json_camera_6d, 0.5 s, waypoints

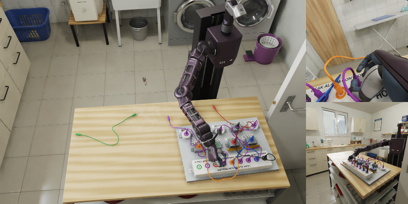R 375 311 1440, 80 55 25, -35 76 -55, 9, tips 15 24 90, 14 55 92, 5 36 61, -8 34 55, -18 33 51. Base. Camera 1427, -3 -61 -79
{"arm": {"position": [0.375, 0.311, 1.440], "rotation": [0.495, -0.353, -0.794, -0.350, 0.755, -0.554], "gripper": 0.009, "thumb": [0.015, 0.024, 0.090], "index": [0.014, 0.055, 0.092], "middle": [0.005, 0.036, 0.061], "ring": [-0.008, 0.034, 0.055], "little": [-0.018, 0.033, 0.051]}, "base": [0.000, 0.000, 0.000]}

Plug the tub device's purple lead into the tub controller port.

{"arm": {"position": [0.377, 0.311, 1.437], "rotation": [0.492, -0.363, -0.792, -0.350, 0.750, -0.561], "gripper": 0.002, "thumb": [0.015, 0.029, 0.090], "index": [0.016, 0.048, 0.092], "middle": [0.005, 0.037, 0.063], "ring": [-0.008, 0.033, 0.055], "little": [-0.018, 0.033, 0.050]}, "base": [0.000, 0.000, 0.000]}
